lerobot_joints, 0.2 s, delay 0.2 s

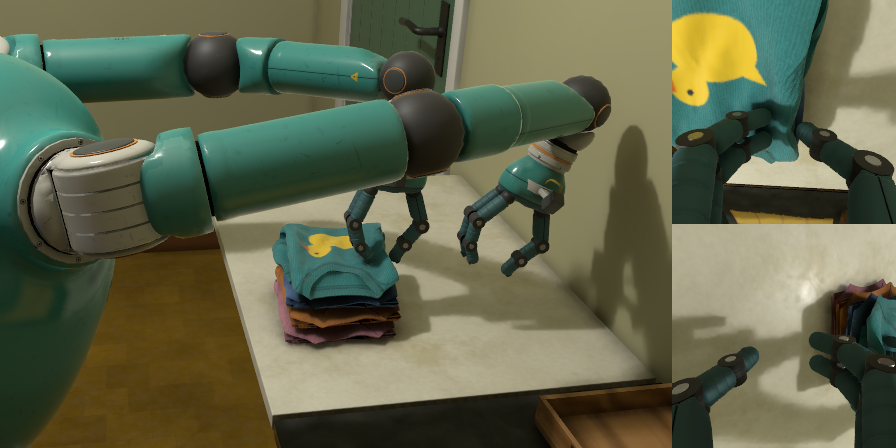R joints 124 50 -104 37 -50 105 38, 609 -263 880, -37 15 -92, -82 40 40, 44, tips 0 -31 145, 12 30 146, -12 30 147. L joints 125 10 -68 52 -84 96 43, 496 -169 876, -13 -6 -99, 88 -46 -8, 21, tips 0 20 145, 12 -19 146, -12 -18 146. Torso joints 355. Base. Camera -229 -1021 1418, 55 73 -41, 81 -58 6
{"right_j1.pos": 124.2, "right_j2.pos": 49.6, "right_j3.pos": -104.1, "right_j4.pos": 36.8, "right_j5.pos": -50.2, "right_j6.pos": 104.5, "right_j7.pos": 37.8, "right_grip.pos": 35, "right_thumb_x.pos": 0.0, "right_thumb_y.pos": -30.9, "right_thumb_z.pos": 145.1, "right_index_x.pos": 11.5, "right_index_y.pos": 29.6, "right_index_z.pos": 146.4, "right_middle_x.pos": -11.5, "right_middle_y.pos": 30.4, "right_middle_z.pos": 146.8, "left_j1.pos": 124.9, "left_j2.pos": 9.8, "left_j3.pos": -68.4, "left_j4.pos": 52.3, "left_j5.pos": -83.5, "left_j6.pos": 95.6, "left_j7.pos": 42.8, "left_grip.pos": 17, "left_thumb_x.pos": 0.0, "left_thumb_y.pos": 19.6, "left_thumb_z.pos": 145.2, "left_index_x.pos": 11.5, "left_index_y.pos": -19.2, "left_index_z.pos": 146.4, "left_middle_x.pos": -11.5, "left_middle_y.pos": -18.2, "left_middle_z.pos": 146.4, "t1.pos": 354.7, "forward.pos": 0.0, "left.pos": 0.0, "turn_left.pos": 0.0}

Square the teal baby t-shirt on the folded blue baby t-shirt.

{"right_j1.pos": 124.2, "right_j2.pos": 49.6, "right_j3.pos": -104.1, "right_j4.pos": 36.8, "right_j5.pos": -50.2, "right_j6.pos": 104.5, "right_j7.pos": 37.8, "right_grip.pos": 35, "right_thumb_x.pos": 0.0, "right_thumb_y.pos": -31.2, "right_thumb_z.pos": 145.2, "right_index_x.pos": 11.5, "right_index_y.pos": 30.0, "right_index_z.pos": 146.4, "right_middle_x.pos": -11.5, "right_middle_y.pos": 29.6, "right_middle_z.pos": 146.1, "left_j1.pos": 125.1, "left_j2.pos": 10.0, "left_j3.pos": -68.8, "left_j4.pos": 52.8, "left_j5.pos": -84.6, "left_j6.pos": 94.5, "left_j7.pos": 43.2, "left_grip.pos": 20, "left_thumb_x.pos": 0.0, "left_thumb_y.pos": 21.9, "left_thumb_z.pos": 145.5, "left_index_x.pos": 11.5, "left_index_y.pos": -20.5, "left_index_z.pos": 146.5, "left_middle_x.pos": -11.5, "left_middle_y.pos": -20.6, "left_middle_z.pos": 146.3, "t1.pos": 354.7, "forward.pos": -0.1, "left.pos": 0.0, "turn_left.pos": 0.0}
